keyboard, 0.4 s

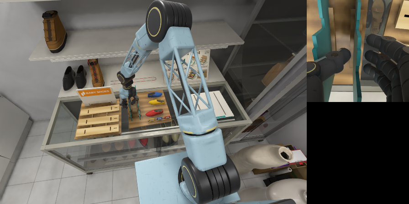R -184 865 634, -7 100 -2, -98 -7 -20, 24, tips 0 -25 176, 30 22 178, 0 22 178, -30 22 178. Base. Head -12 53. Camera 1870, 0 80 60, 100 0 0

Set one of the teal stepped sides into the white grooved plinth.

> f5 thumb 0 2 0
